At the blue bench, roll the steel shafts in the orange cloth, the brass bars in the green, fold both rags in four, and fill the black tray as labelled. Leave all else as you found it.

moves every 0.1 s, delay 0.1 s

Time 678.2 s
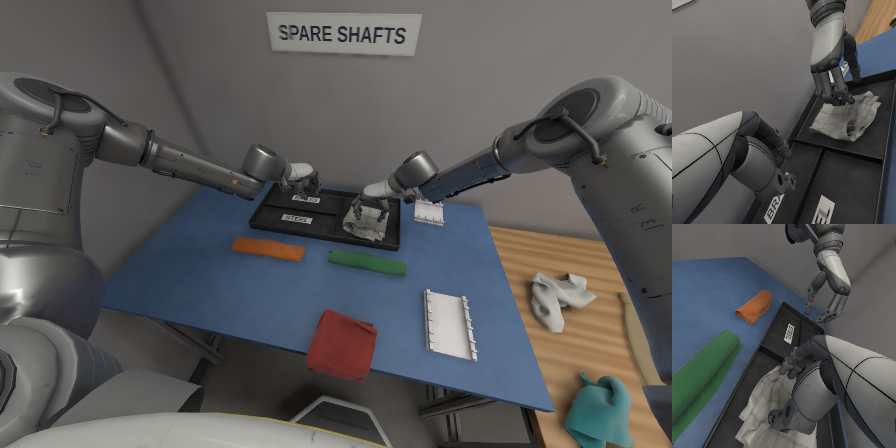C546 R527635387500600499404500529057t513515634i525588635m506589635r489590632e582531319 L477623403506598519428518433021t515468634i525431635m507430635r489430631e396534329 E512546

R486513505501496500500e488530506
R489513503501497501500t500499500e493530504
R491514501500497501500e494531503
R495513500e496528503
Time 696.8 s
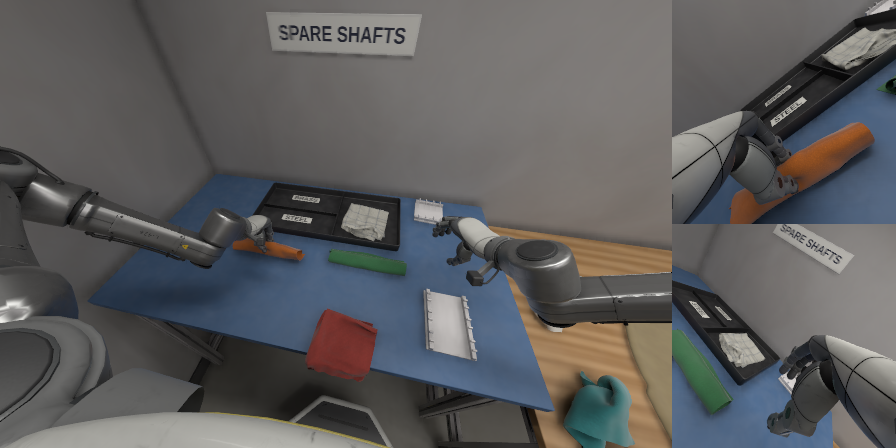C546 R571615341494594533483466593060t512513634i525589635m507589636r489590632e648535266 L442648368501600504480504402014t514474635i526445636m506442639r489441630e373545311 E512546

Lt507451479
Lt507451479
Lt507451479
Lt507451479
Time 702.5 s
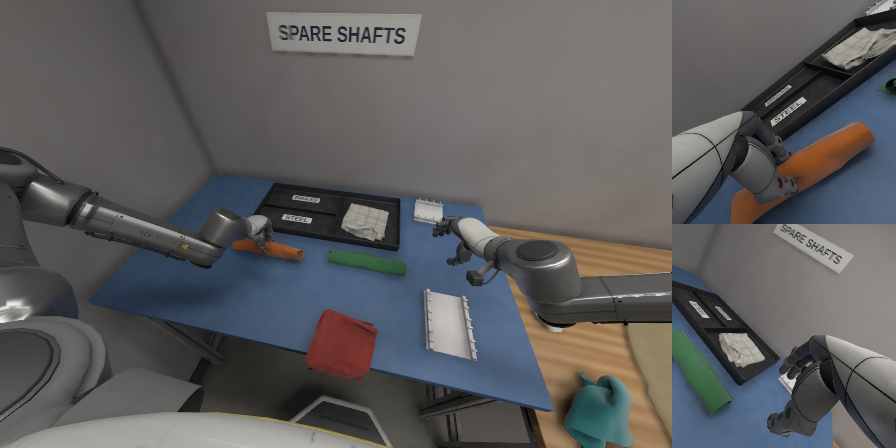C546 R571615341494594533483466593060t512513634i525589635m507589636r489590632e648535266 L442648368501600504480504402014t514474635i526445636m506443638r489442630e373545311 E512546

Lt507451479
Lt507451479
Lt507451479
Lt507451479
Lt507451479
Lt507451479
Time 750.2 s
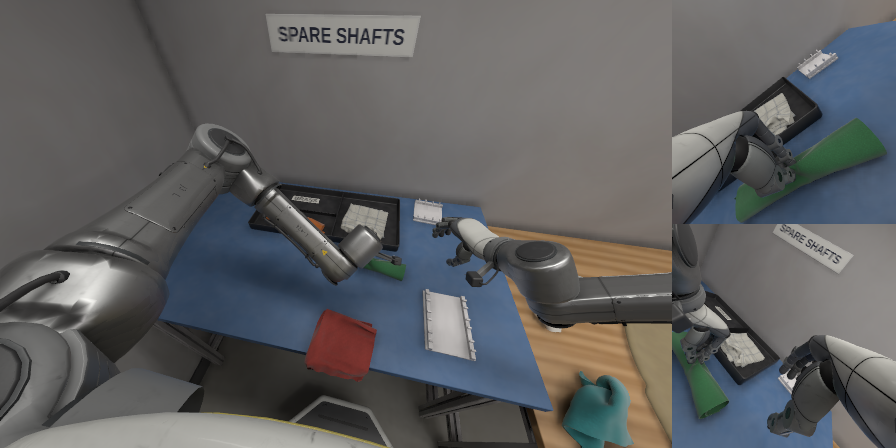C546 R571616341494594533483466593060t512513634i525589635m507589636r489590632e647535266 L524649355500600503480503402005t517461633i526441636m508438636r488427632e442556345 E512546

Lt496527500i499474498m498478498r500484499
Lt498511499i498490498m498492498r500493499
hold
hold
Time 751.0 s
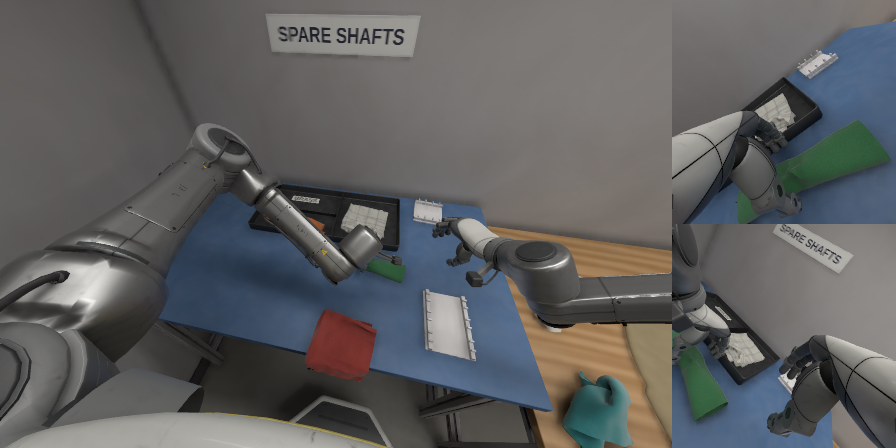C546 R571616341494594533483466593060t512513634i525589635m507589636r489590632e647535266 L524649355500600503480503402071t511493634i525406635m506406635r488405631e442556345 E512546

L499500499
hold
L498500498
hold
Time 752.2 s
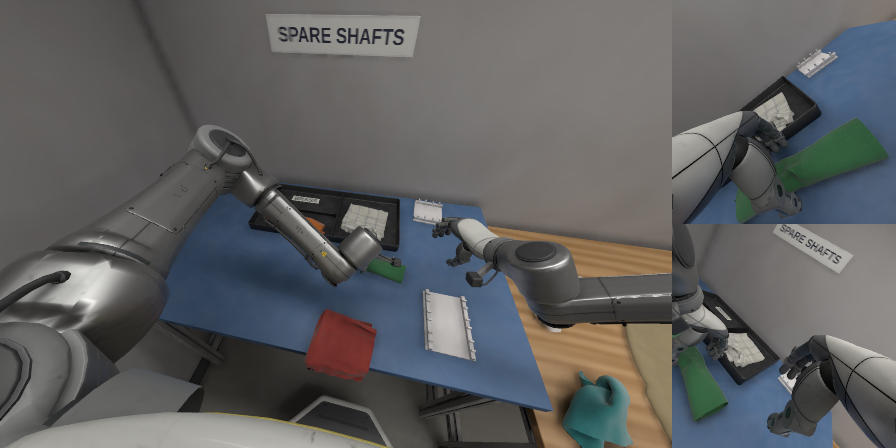C546 R571616341494594533483466593060t512513634i525589635m507589636r489590632e647535266 L524650355501600503480503402071t511493634i525406635m506406635r488405631e442557345 E512546

hold
L498498499
L498494498500500499500
L498490498500501498500
L498487499500502497500
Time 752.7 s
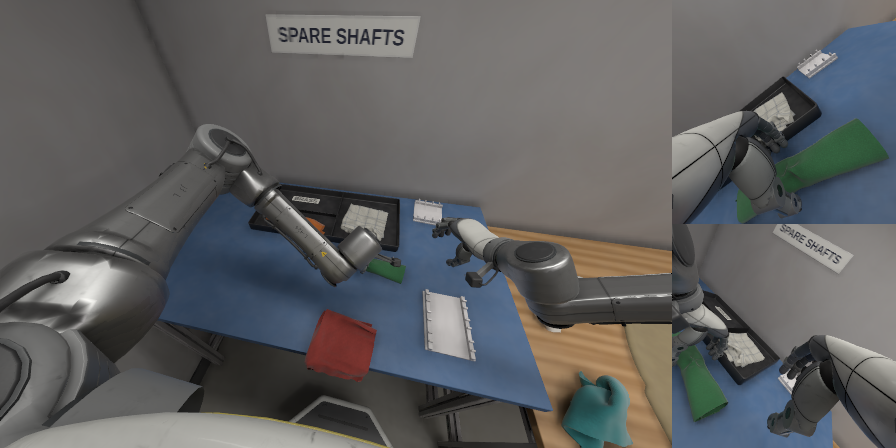C546 R571616341494594533483466593060t512513634i525589635m507589636r489590632e647535266 L524648354501600503480504402071t511493634i525406635m506406635r488405631e441556345 E512546

L498485499499502497500
L498485498499501497500e491491500
L499486499499501497500e492491500
L499488499500501497500e494492500
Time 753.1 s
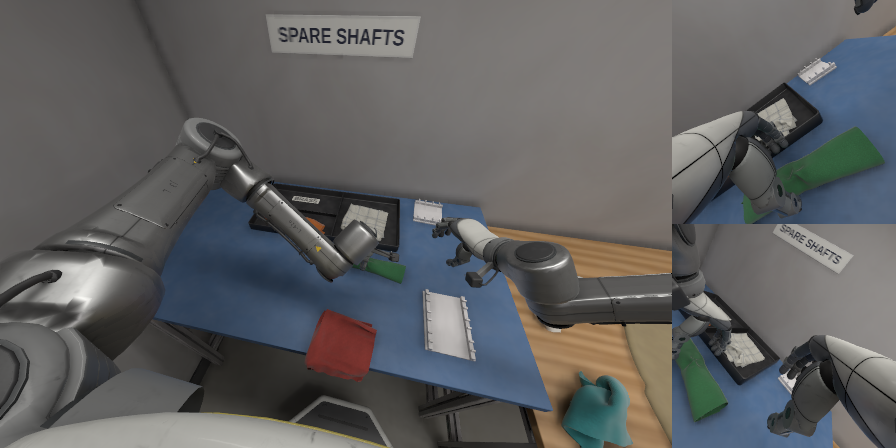C546 R571616341494594533483466593060t512513634i525589635m507589636r489590632e648535266 L524643354505600502478504403071t511493634i525406635m506406635r488405631e437553345 E512546

L499492499
L498495499
hold
hold
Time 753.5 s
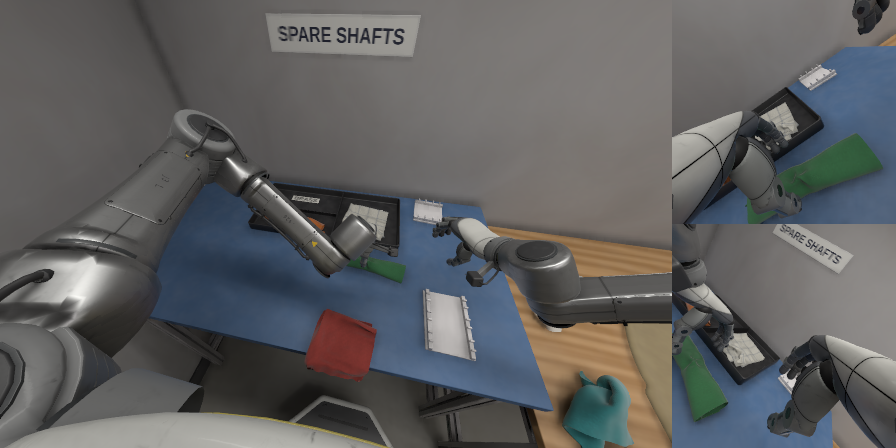C546 R571616341494594533483466593060t512513634i525589635m507589636r489590632e648535266 L524640354507600502477504403071t511493634i525406635m506406635r488405631e436550345 E512546

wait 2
L500499499 B500501500
L502499498 B500503500
L503499498 B500505500
L504499498 B501506500
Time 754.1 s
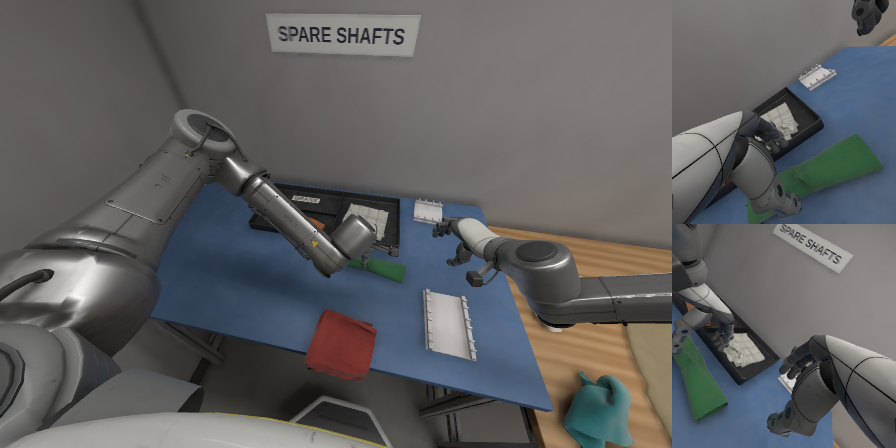C546 R571616341494594533483466593060t512513634i525589635m507589636r489590632e647535266 L525640354507600502477504403071t511493634i525406635m506406635r488405631e436551345 E512546

L505499498 B501507499
L507500497 B501509499
L509500496 B500511499
L510499495 B501512500
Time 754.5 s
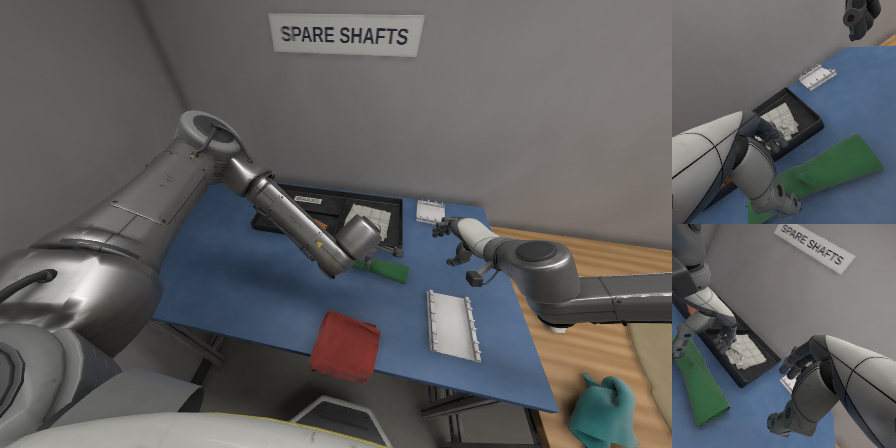C546 R571616341494594533483466593060t512513634i525589635m507589636r489590632e647535266 L528640353507600502477504403071t511493634i525406635m506406635r488405631e439551345 E512546

L510498495 B501513500
L512499495e515501500 B501514500
L513500496e515501500 B501515499
L513499495e516500500 B501515499
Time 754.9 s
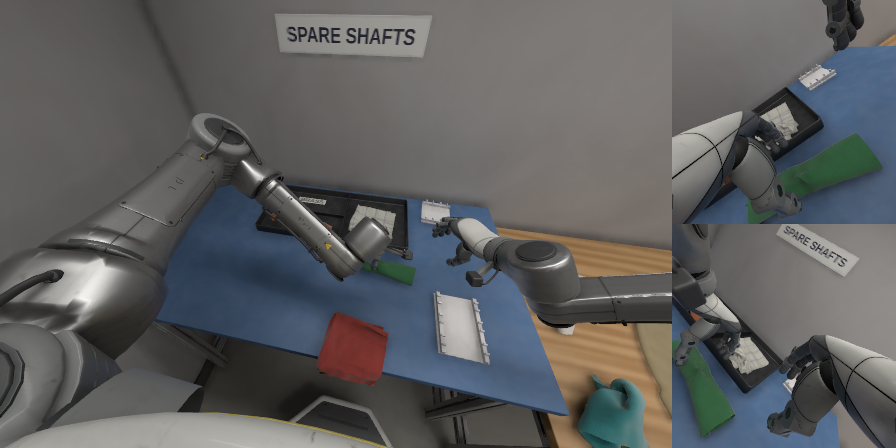C546 R571616341494594533483466593060t512513634i525589635m507589636r489590632e647535266 L532640352507600502477504403071t511493634i525406635m506406635r488405631e444552345 E512546

L513499495 B501516499
L515498495 B501517499
L515499494 B501518499
L514499494 B501518499
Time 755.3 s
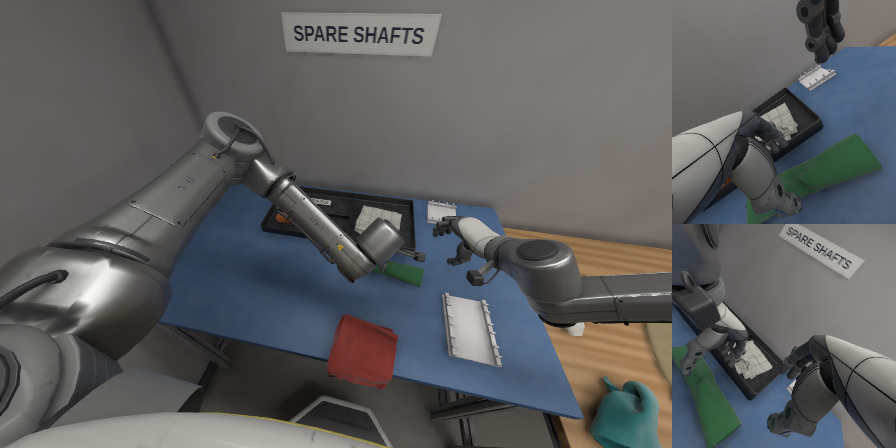C546 R571615341494594533483466593060t512513634i525589635m507589636r489590632e646534266 L539639350507600502477504403071t511493634i525406635m506406635r488405631e451552346 E512546

L515499494 B501518499
L515499495e516501498 B501517499
L515499495e516499498 B501517499
L515499495 B502517500
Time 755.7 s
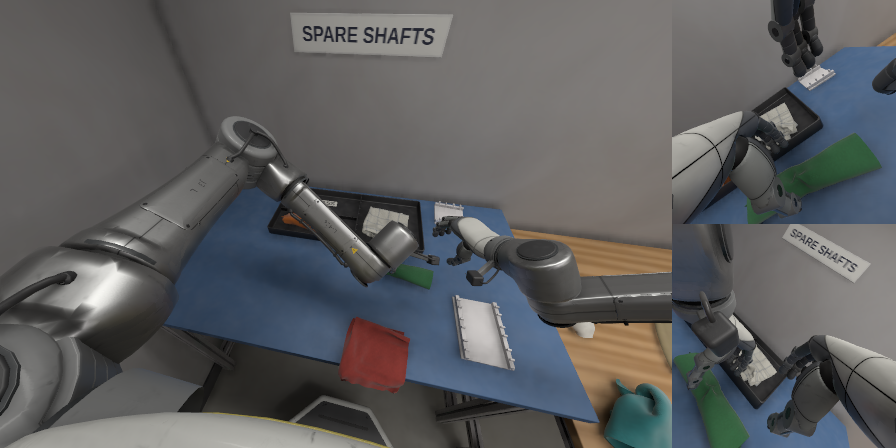C546 R571615341494594533483466593060t512513634i525589635m507589636r489590632e647535266 L546639348507600502477504403071t511493634i525406635m506406635r488405631e458553345 E512546

L514499495 B502516500
L512498496 B501515499
L512499495 B501515499
L512499495500499499500 B501514499
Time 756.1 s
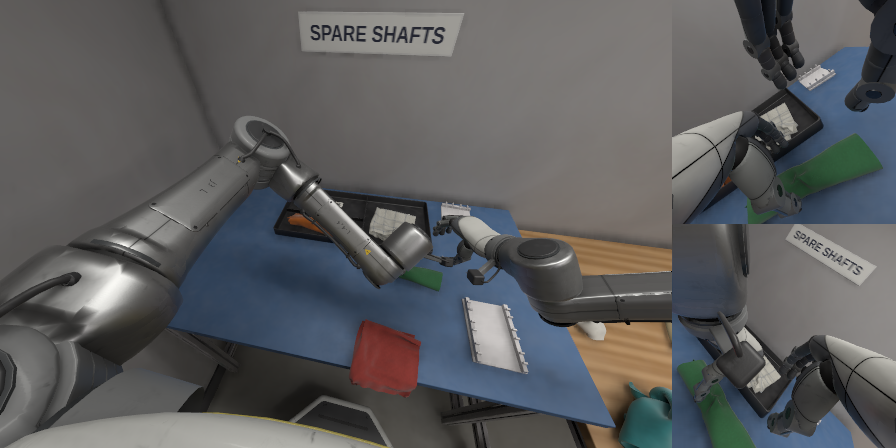C546 R571614341494594533483466593060t512513634i525589635m507589636r489590632e647534265 L552638347507600502477504403071t511493634i525406635m506406635r488405631e463553344 E512546

L510499495 B501512499
L508500496 B500511500
L508499497 B500510500
L507499498e508497498 B501509500
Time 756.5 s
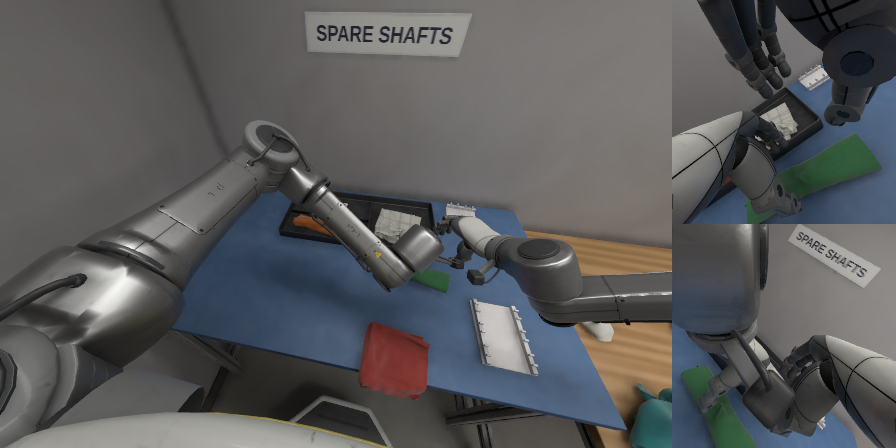C546 R571614341494594533483466593060t512513634i525589635m507589636r489590632e647534265 L556639345508600502478504403071t511493634i525406635m506406635r488405631e467554343 E512546

L505498497e507497498 B501507499
L504499497 B500505500
L502500498 B500504500
L501499498
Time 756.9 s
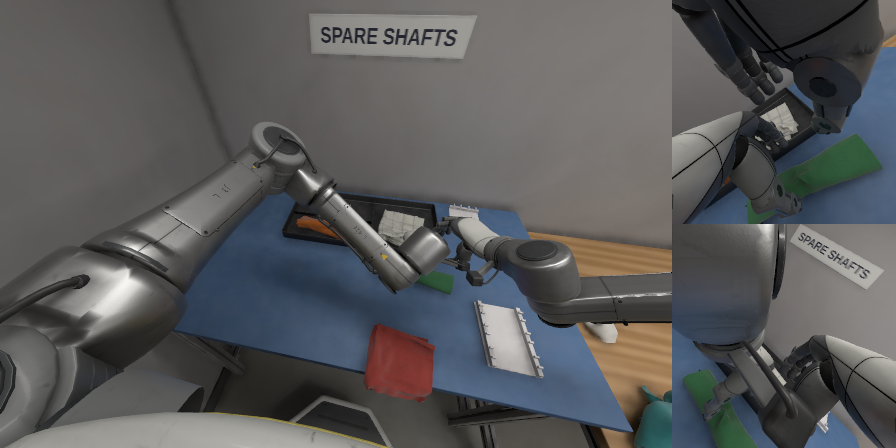C546 R571616341494594533483466593060t512513634i525589635m507589636r489590632e647535266 L559640345508600502478504403071t511493634i525406635m506406635r488405631e470555342 E512546

hold
hold
hold
R500499499t500497500i500503500m500503499r500503500 L496499500500501499500t500499500r500502500
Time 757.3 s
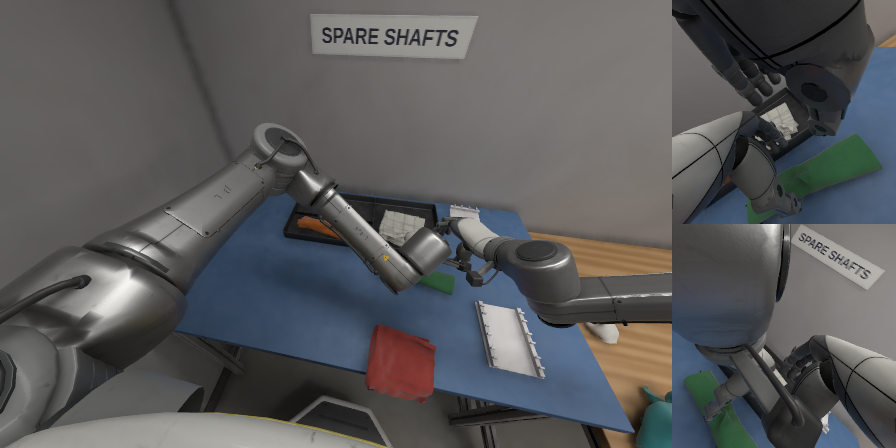C546 R571616341494594533483466593060t512513634i525589635m507589636r489590632e647535266 L559639345508600502478504403071t511493634i525406635m506406635r488405631e470555342 E512546

R500500499499500500500t499496500i500504500 L493499500500503499500t500494500i500503500m500502500
R502502499498501501500m500503500 L488500502500505498500t500499500i500501500m500501500r500501500
R503503498498502501500 L485500503499507496500t500495500i500503500m500502500
R505503498498502501500 L482501504499508496500t500501500i500499500m500501500
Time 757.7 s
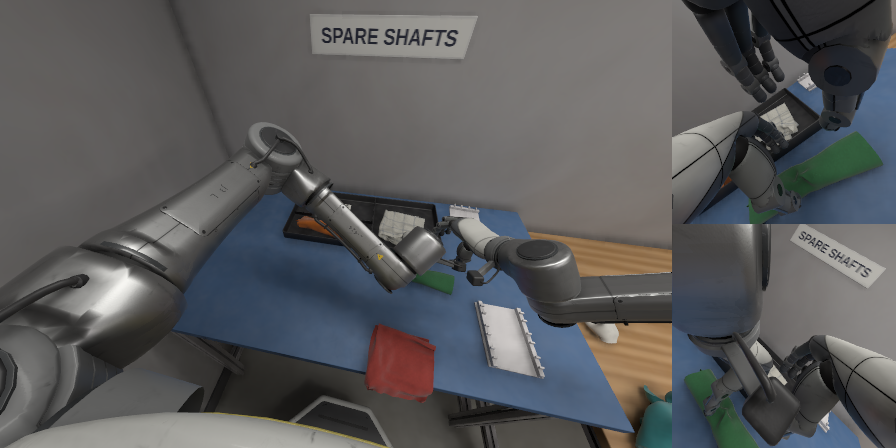C546 R571616341493595532484468593067t512509634i525592635m507592635r489593632e647535265 L556640345510599502473504404066t512490634i525408635m506407635r488406631e464555344 E512546

R505503498498501501500 L482501504499508496500
R506503498498501502500 L482501504499508495500i500499500e469500504
R506504498497502502500 L482500504499509495500
R504505499497502502500 L484500503499508496500
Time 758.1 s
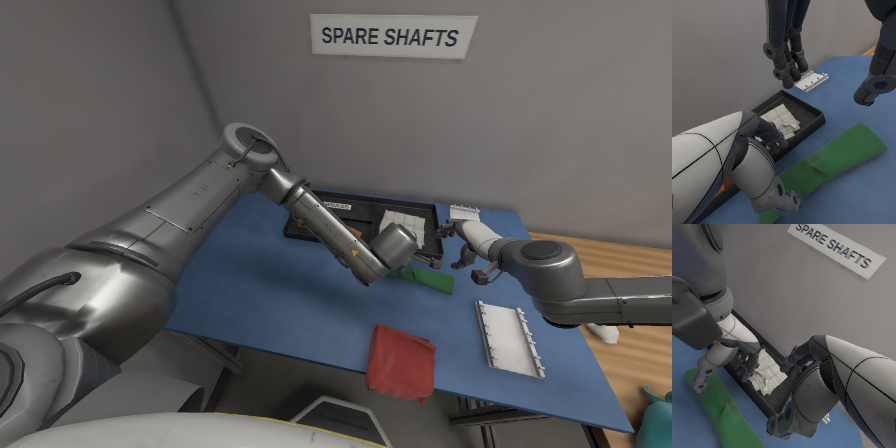C546 R574618340492595529486470594067t512509634i525592635m507593636r489593632e649535263 L551640347515599500464505407066t512490634i525407635m506408635r488406631e454556345 E512546

R501508500497503502500 L487500503500506497500
R497512500496504502500 L491500502500504498500
R494516501495504503500 L495500500
R493518502494505503500e493506519
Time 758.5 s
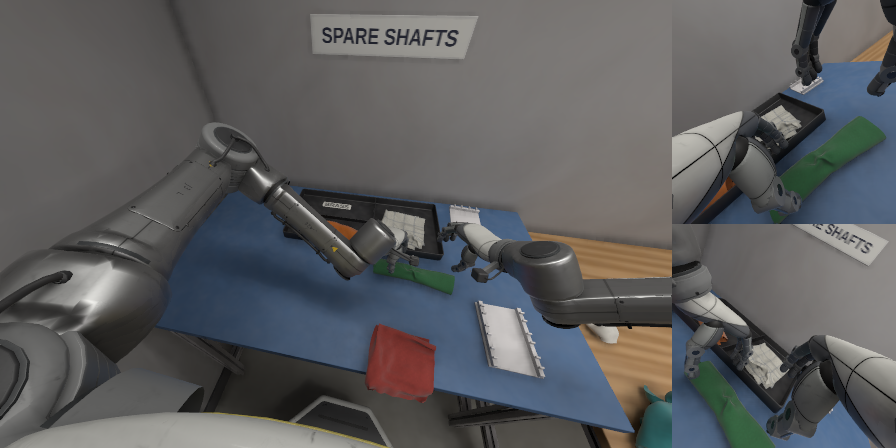C546 R575622340490597524491475596067t512509634i525592635m507593636r489593632e648537266 L546640348520598498455507411067t512490634i525407635m506408635r488406631e445556345 E512546

R492519501494505503500
R492519501494505503500
R491520501494505504500
R491519502494506504500
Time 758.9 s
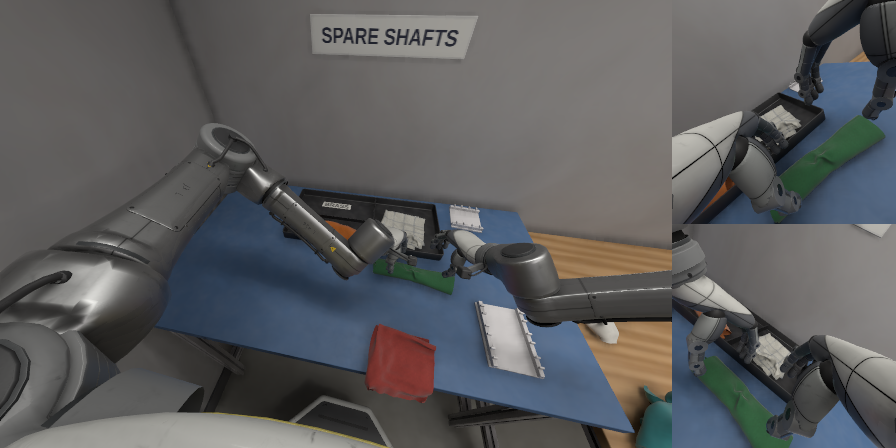C546 R572631341487598516499484599067t512509634i525592635m507593636r489593632e645541272 L546641348520598497455507411067t512490634i525407635m506408635r488406631e445556345 E512546

R492519502494506504500
R493518501495505503500e491511515 L499501499
R494517501496503502500e493509513 L499503499
R496515501498502501500e495509510 L499506499
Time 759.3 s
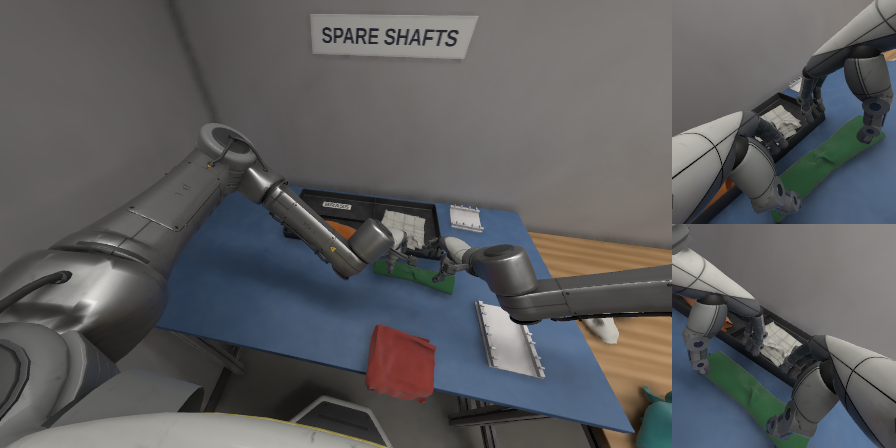C546 R569639341482598509508492599067t512509634i525592635m507593636r489593632e642545277 L546641348520598497455507411067t512490634i525407635m506408635r488406631e445557345 E512546

R497513500 L499508500
R499512498 L498511499
R499511499 L499511499
R498511499 L499512499
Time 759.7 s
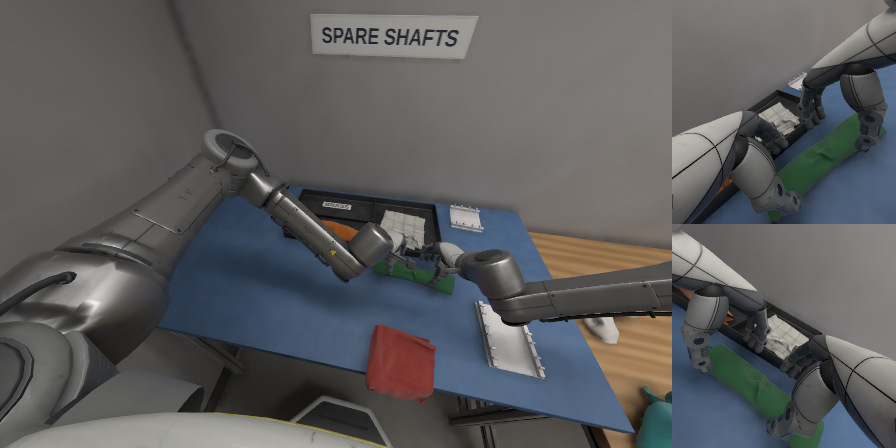C546 R568645342482598508509493599067t512509634i525592635m507593636r489593632e641550279 L545645348520598497455506411067t512490634i525407635m506408635r488406631e445561345 E512546

R498511499500500500500 L499512499e502508499
R499511499 L498511500
R499512499 L499511499
R499511499 L499511499
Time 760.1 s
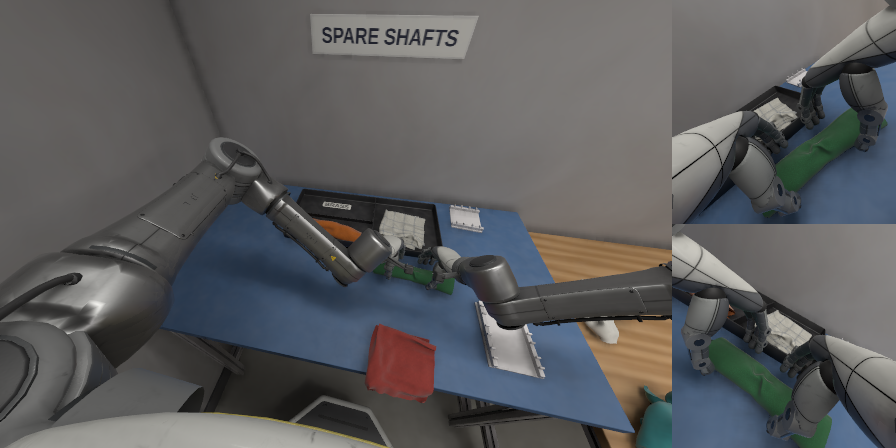C546 R568649342482598508509494599067t512509634i525592635m507593636r489593632e641553279 L546649348520598497455506411067t512490634i525407635m506408635r488406631e446563344 E512546

R499510499 L499510499
R499507499 L499507499
R499504500 L499505499
Re497501504
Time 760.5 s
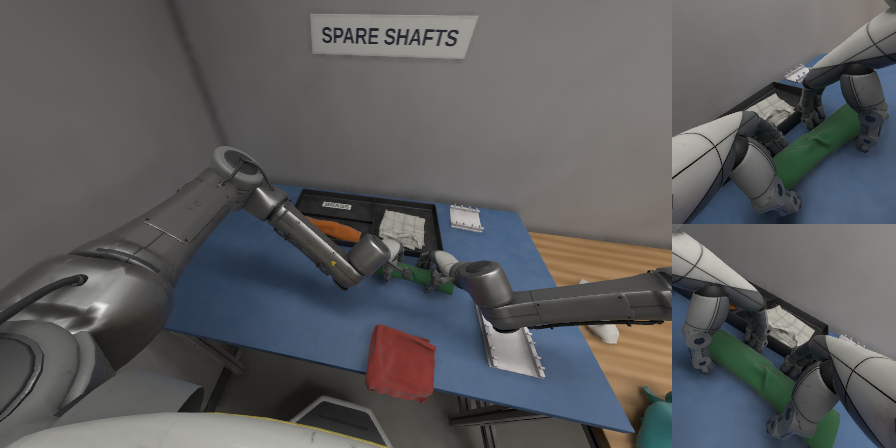C546 R568654342482598508509494599068t512509634i525592635m507593636r489593632e641557279 L546654348520598497455506411067t512490634i525407635m506408635r488406631e446567344 E512546

R499501499
Lt500501500
R499501499
Rt500502500i500498500m500498500r500499500 Lt500499500i500502500m500502500r500502500
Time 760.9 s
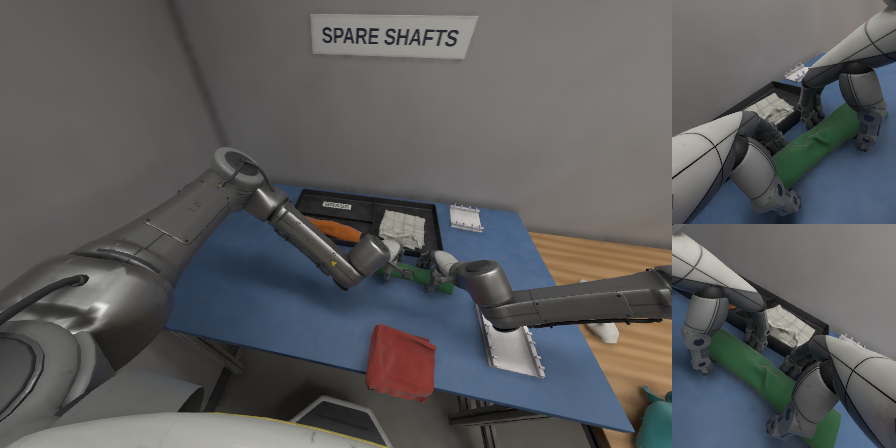C546 R568654342482598508509494599067t512509634i525592635m507593636r489593632e640556280 L546654348519598497455506411067t512490634i525407635m506408635r488406631e446567344 E512546

Rt501505500i500495500m500495500r500495500 Lt501495500i500505500m500505500r500505500
R499501500500500500500t501505500i500495500m500495500 L499501500499500500500m500505500
R499501500499500501500t501505500i500495500m500495500r500495500 Li500505500m500505500r500505500
R499501501499500501500t501505500i500495500m500495500r500495500 L499500501499500500500t501495500i500505500m500505500r500505500
R499500501499500501500t501505500i500495500m500495500r500495500 L499500501498500500500i500505500m500505500r500505500
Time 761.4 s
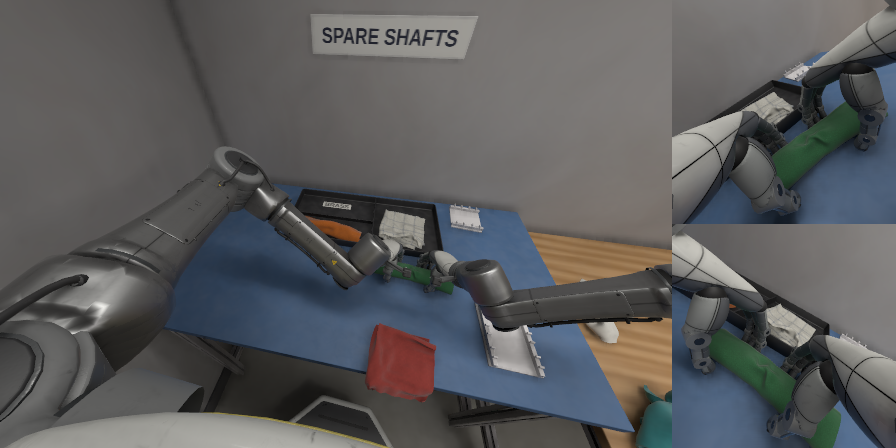C546 R568654342481598506509495600061t512510634i525587635m507587636r489588632e640556281 L546654349519598496455505411061t512489634i525412635m506413635r488412631e446567344 E512546

R499500501499500500500i500495500m500494500r500495500 Lt501495500i500505500m500505500r500505500
Rt501505500i500495500m500494500r500494500 Lt501495500i500505500m500505500r500505500
Rt501505500i500495500m500495500r500494500 Lt501496500i500505500m500505500r500505500
Rt501505500i500495500m500494500r500494500 L499500498499500500500t501496500i500505500m500505500r500505500
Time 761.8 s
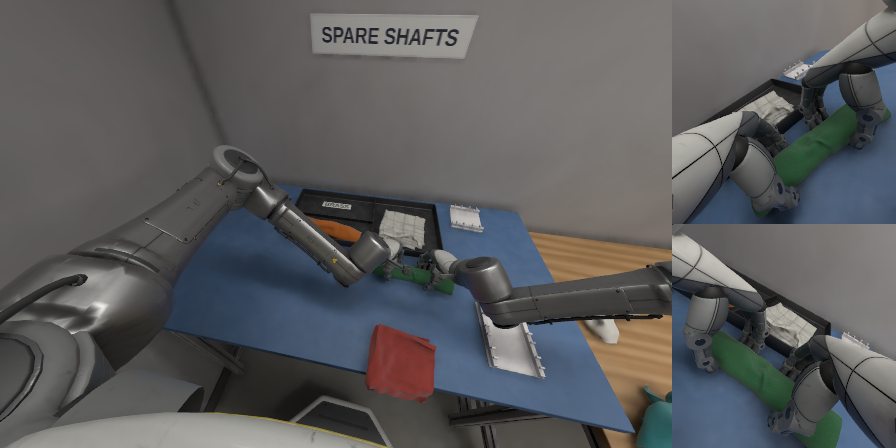C546 R568654342481598505509497600049t513515634i525581635m507581636r489580632e640555281 L546654349519598494455503411048t513483634i525418636m506419636r488419631e446566344 E512546

R499500497499500500500t501505500i500495500m500494499r500494500 Lt501496500i500506500m500505500r500505500
R499500498i500495500m500494500r500494500 L499500499t501496500i500506500m500505500r500505500
Rt501505500i500494500m500494500r500494500 Li500506500m500506500r500505500
Ri500498499r500494500 L499500499500500500500t501495500i500502499m500506499r500505500
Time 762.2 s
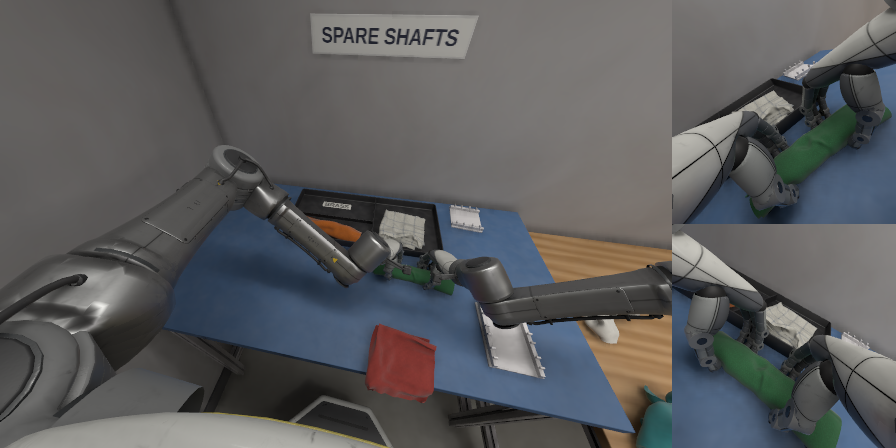C546 R568654342481598504509497600044t513518634i525579636m507577636r489572632e640555281 L546654349519598493455503411044t513482634i525421636m507422636r489425631e446566344 E512546

Rt500501500i500499499m500494499r500494499 Lt500499500i500502499m500506499r500505500
Rm500493499r500493499 Lm500507499r500505500
Rr500492499 Li500501500r500505500
Rm499494499 Lr500506500
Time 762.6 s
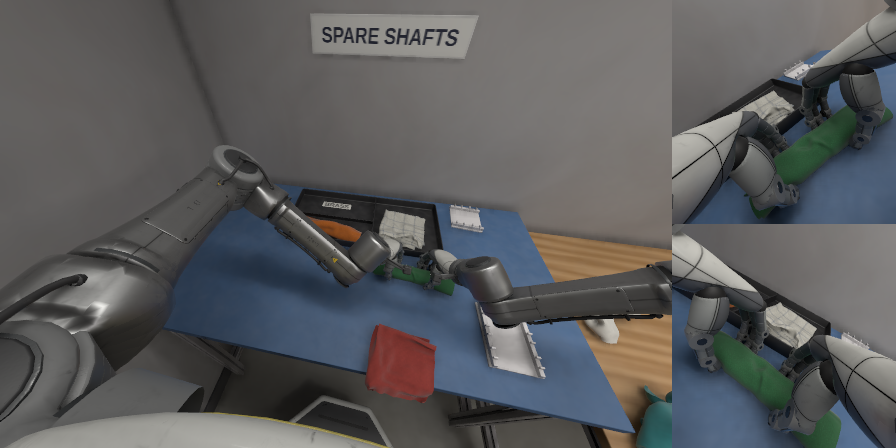C546 R568654342481598504509497600044t513515634i525578635m507574636r489569632e640555281 L546654349519598494455503411043t513483634i525421635m507425636r489431632e446566344 E512546

Rm499493499r500498499 Lm500507499r500506500
Lr500506500
Rt501511499i499497500m500496499r500501499 Lt501497500m499502499r500504500
Rt502527495i499488498m500492497 Lt502481497i499509498m499506497r500494499
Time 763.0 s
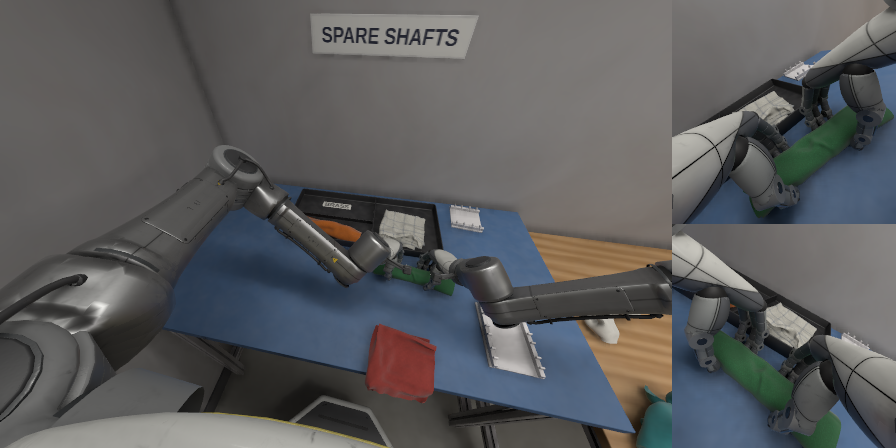C546 R568654342481598505508497600044t513515634i525578635m506573636r489569632e640555281 L546654349519598494455503411044t513484634i525421636m507426636r488436632e446566344 E512546

Rt504541489i498480495m500487495r500500499 Lt503466492i498517496m499511496r500494499
Rt505545486i498477493m499484494r500493498 Lt505456485i498524493m500515495
Rt505544486 Lt505457485
Rt505544485i498476493m499483494r500493498 Lt505457486
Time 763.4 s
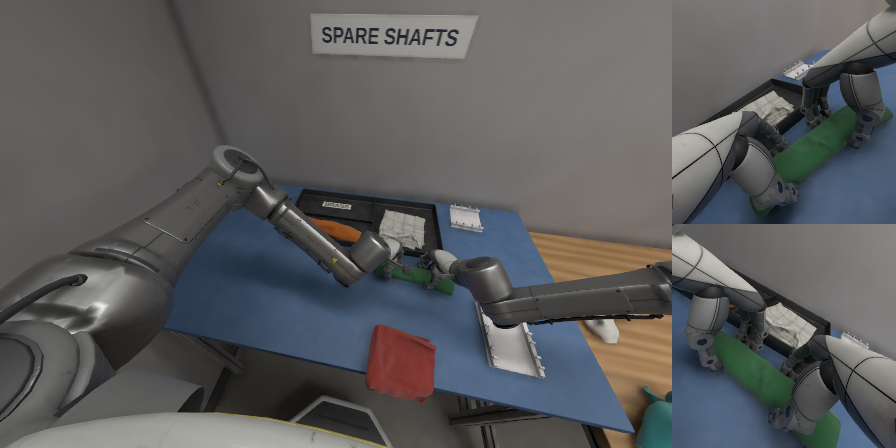C546 R568654342481598505509497600041t513518634i524577635m507574636r489570632e640555281 L546654349519598494455503411040t514480634i525422635m507425636r488431631e446566344 E512546

R499499498500500500500t505545485i498476493m500483494 L499499498t505457485i497525492m499517494r500501500
R500498498t505545484i498475492m500482494r500493498 L499497499t505456484i497526492m499518494r500502500
R500495499t505546484m499481494 L499495499t505456484r500503500
R499492499t505546484i498474492 L499492499t505456484i498527492e503492501
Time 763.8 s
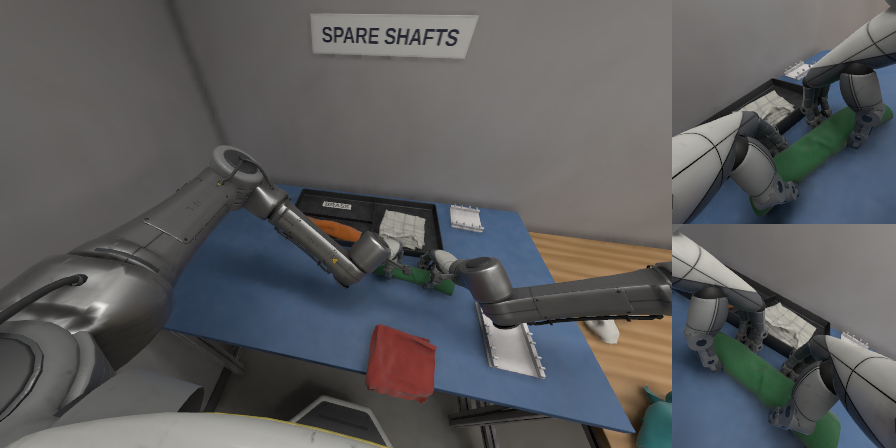C546 R568654342480598505509497600041t513518634i524577635m507573636r488570632e640555280 L546654348519598493455503411040t514479634i525422635m507425636r488432632e446566344 E512546

R499490499t505546484 L499490499t505456484m499519494e501488502
R499489499t506547484i499474492m500480493 L499489499t505456484
R499489499t506547484i499473492r501492497 L498490499t505456484
R499491499t505543485m500481493 L498492499t504462485i497521493m499520493r500503500
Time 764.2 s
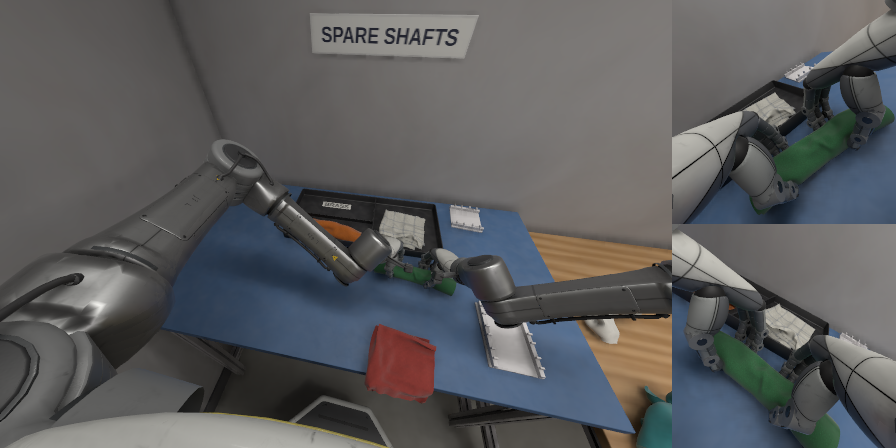C546 R568651342480598504509497600030t514524634i525569634m506572637r488567631e641552280 L546650348519598494455503411024t515470633i525432634m507427637r488433632e446562344 E512546

R499495500t504535487i498484495m499480493r500497499 L498496500t502472489i498515495m499518494r500505500
R499497500t501521491i499492498m499483494r500499500 Lt500487495i499510498m500508498r500505500
Rt502523490i499490497m499482494 Lt499493499i499507499m500506499r500504500
Rt502526488i499488496m500481493r500499500 Lt499497500i499505499m500505499r500504500
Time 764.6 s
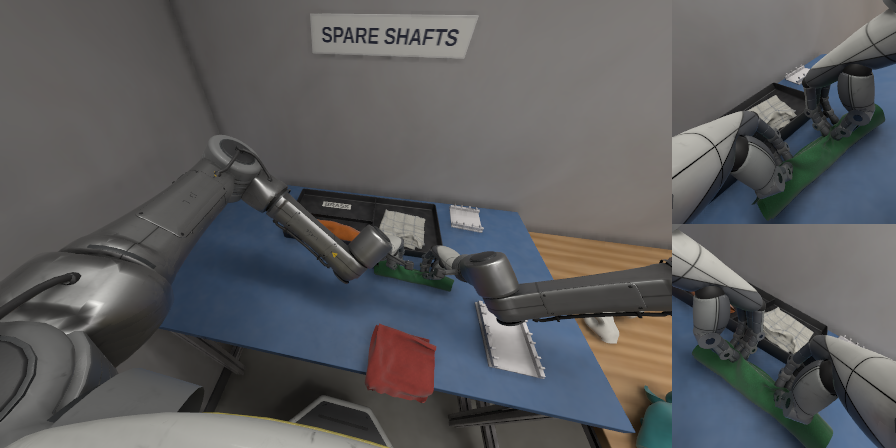C546 R568649342481598504509497600003t517542631i523557632m506565637r489562630e641551279 L546649348519598493455502411000t518454629i525439633m506440634r488438632e446561344 E512546

Rt503528487i498487495m500480492r500498500 Lt499496500i499506499m500506499r500504500
Rt503530485i498486494m499479491 Lt499494498i499507498m500507498r500504500
Rt503531485i497485493m498479491 Lt500493498i499507498m500507498
Rt503531484i497483492r500498500 Lt500492498i499508498m499507498r500503500
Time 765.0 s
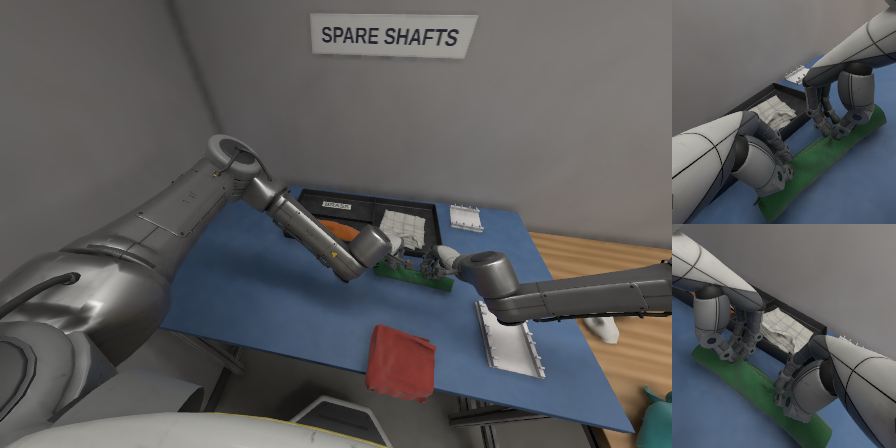C546 R568649342481598505509497600000t518543631i525557633m505561637r489560630e641551280 L546649348519598493455503411000t518455631i524440634m507441635r488443632e446561345 E512546

Rt503531484m501481491 L499499499t500492497
Rt503530485i500480491 Lt500491497m499508497
Rt502522490i496486494m500487494 Lt501486495i499511496m500509496r500502499
R499500499t502522490i496485494m503489495 Lt501482493i498513495m500511496
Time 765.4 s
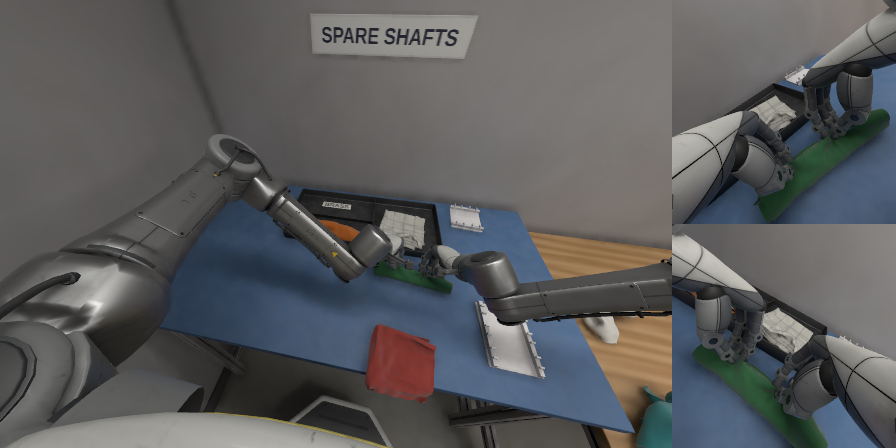C546 R568649342481598505509497600000t518547631i524559634m503554635r488558629e641551280 L546649348519598493455503411000t518456632i524441635m506442636r488445632e446561345 E512546

Rt503526487i497481492m502488494r500499500 Lt502478490i498515493m500512494
Rt503530484i495479490m499485492 Lt503474488i497518492m499514494r500502500
Rt503530484i494479490 L498500499t503471485i496520491m499515493
Rt503530484m498484492r500499500 Lt504469483i494520490m499515492
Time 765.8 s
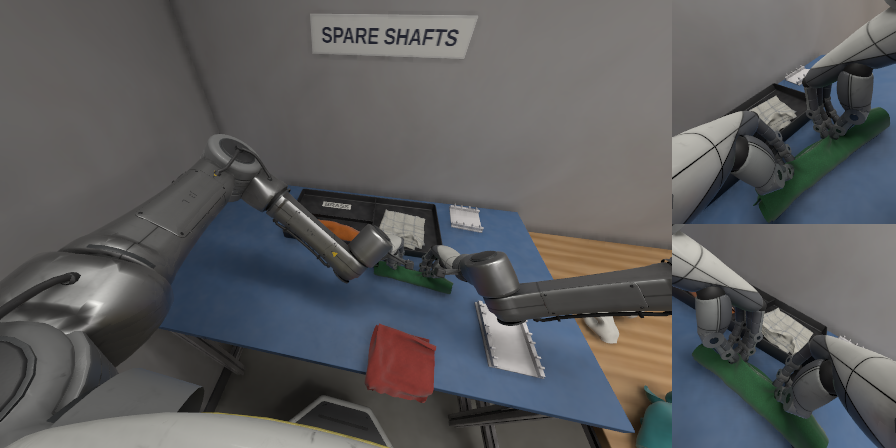C546 R568649342481598505509497600000t518547631i525558635m507555636r489557629e641551280 L546649349519598493455503411000t518454632i527442635m506442637r488447631e446561345 E512546

Rt503530484r500499500 Lt504469483i493520491m498516492
Rt503530483i495478489 Lt504468483
Rt504531483r500499500 Lt504468483m495517492
Rt504531483i495478489r500499500 Lt504468483i497524488
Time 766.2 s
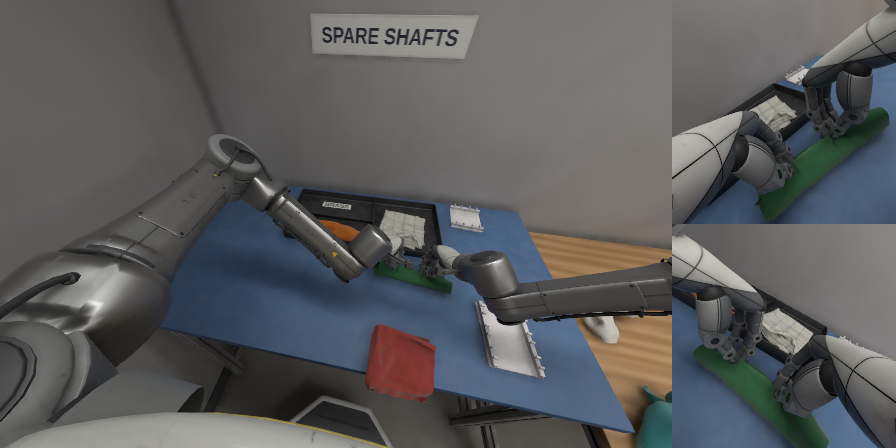C546 R568648342481598505509497600000t518547632i525558635m506555637r489556629e641551280 L546649348519598493455503411000t518454632i523440636m510443637r488448631e446561345 E512546

Rt504531483 Lt504467482i498525488
Rt504531483i496477489r500498500 Lt504467482
Rt504531483 Lt504467482m496518491
Rt503530483 Lt504467482i496525488m497515492
Rt502522489i497485492m500492494r500505501 Lt502476488i497517492m497511494r500495501
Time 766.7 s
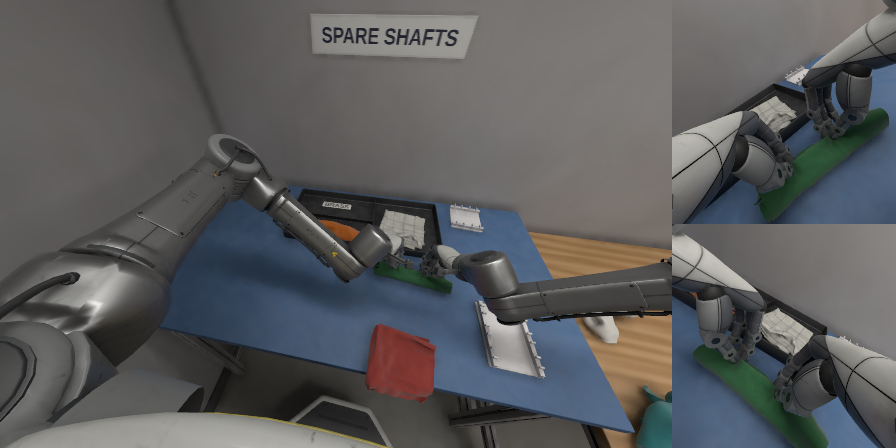C546 R568648342481598505509497600000t518547632i525558636m506555637r489554629e641551280 L546648349519598493455503411000t518454632i524441636m510443637r488448631e446561345 E512546

Rt497496499i500507499m501514500r500519503 Lt498503500i500493500m498492499r500479503
Rt494470503i500529501m500531500r500532502 Lt494531502i502473500m498471499r500468501
Rt493461503i500526501m500535500r500532500 Lt494538502i501470499m499472499r500468499
Rt495467502i500526500m499523499r500520499 L499499499t495533501i500475499m498480499r500481498
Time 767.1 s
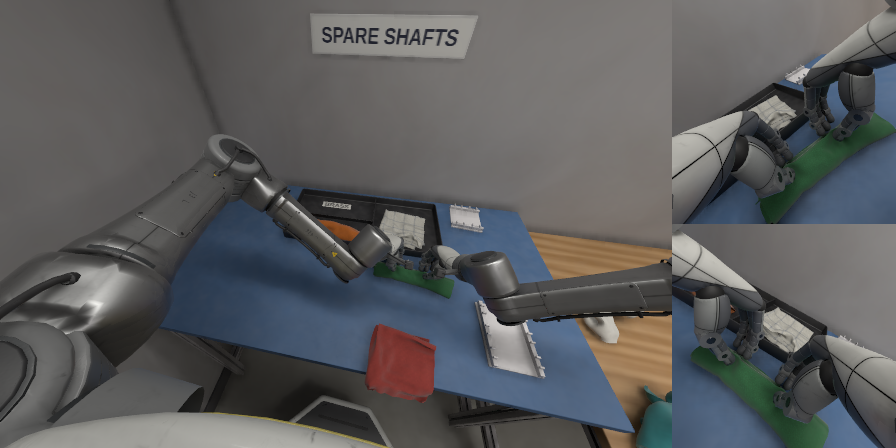C546 R568649342481598504509497600028t515531634i525576636m507576637r488579632e641551280 L546649348519598493455502411028t515469634i525424636m508425637r488423633e446561345 E512546

Rt498486499i500511499m500510498 Lt498513499m499488498r500490499
Li500497500m499493499
hold
R499499499
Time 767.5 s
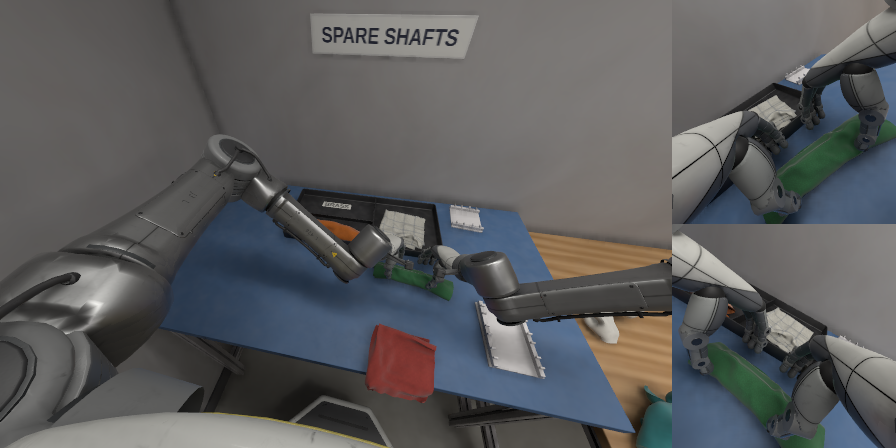C546 R568649342481598504509497600067t512509634i525592636m507592635r488592631e641551280 L546649348519598493455502411067t512491633i525408635m506408635r488408632e446561345 E512546

hold
hold
R499499498
L499499498
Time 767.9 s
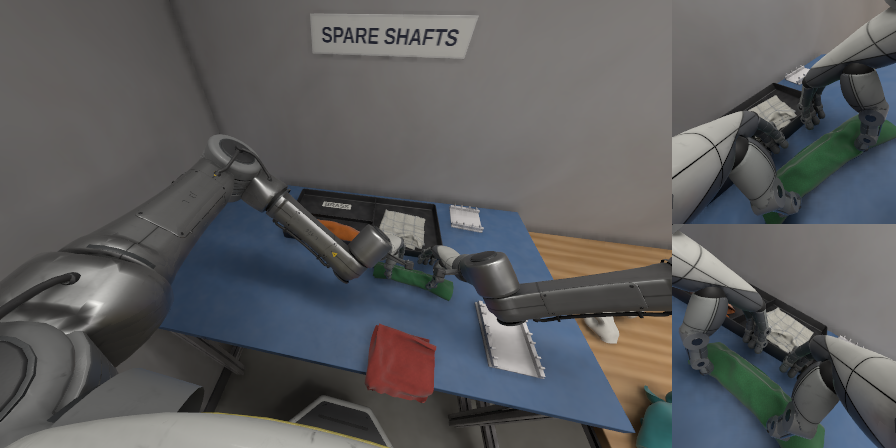C546 R568649342481598504509497600067t512509633i525592636m507592635r488592631e641551280 L546649348519598493455502411067t512491633i525408635m506408635r488408632e446561345 E512546

R498499498
R498499498
R498499498500501500500 L498499499
L498499498
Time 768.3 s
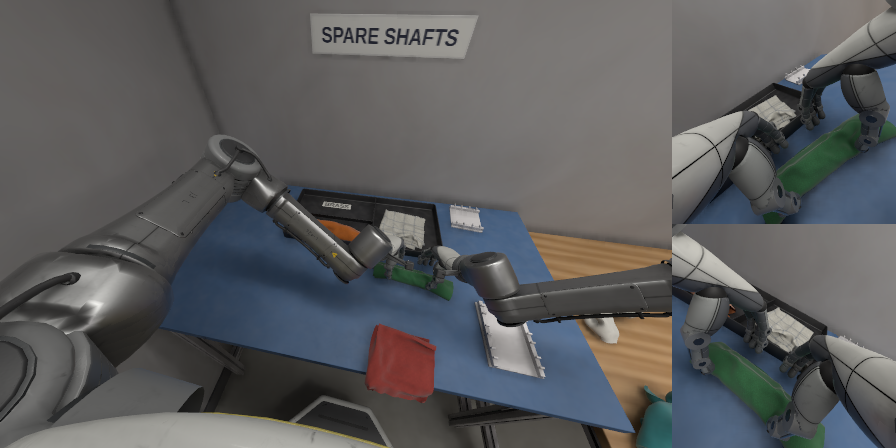C546 R568649341481598504509497600067t512509633i525592636m507592635r488592631e641551280 L546649348519598493455502411067t512491633i525408635m506408635r488408632e446561345 E512546

R499499498
L499499498500501500500
R499499498e498499503
R498499498e497498505
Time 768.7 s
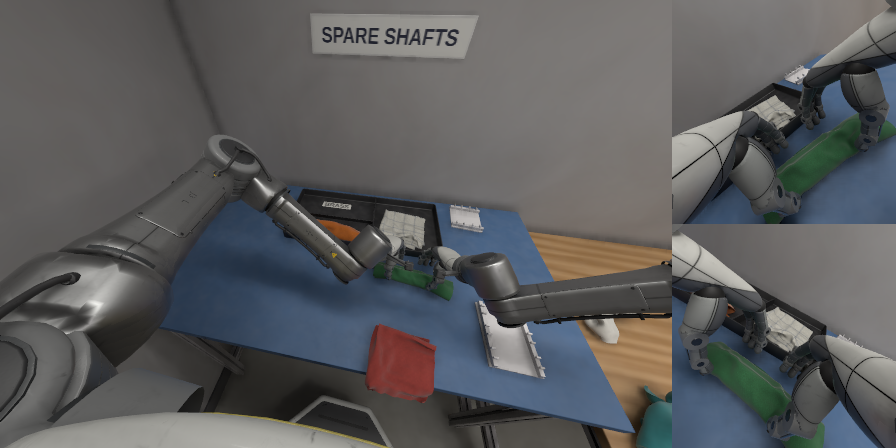C546 R568649341480598504510497599067t512509633i525592636m507592635r488592631e641551280 L546649348519598493454502411067t512491633i525408635m506408635r488408632e445561345 E512546

R498499498 L499499498
hold
hold
R499499498 L498499498
